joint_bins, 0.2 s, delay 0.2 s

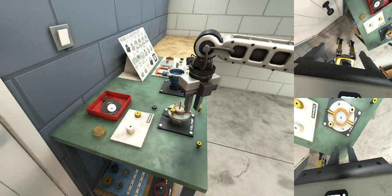R joints 106 73 -101 115 -84 93 47, 381 -328 157, 1 0 -100, -10 -100 0, 26. L joints 156 22 -124 77 -32 104 -137, 380 136 457, 0 0 -100, 0 -100 0, 110. Torso joints 430. Base. Head -25 36. Camera 119 -37 459, 73 -34 -59, -42 -91 0

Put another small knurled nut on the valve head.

119 145 129 145 120 123 51 59 128 128 128 128 128 128 128 255 128 128 128 128 128 128
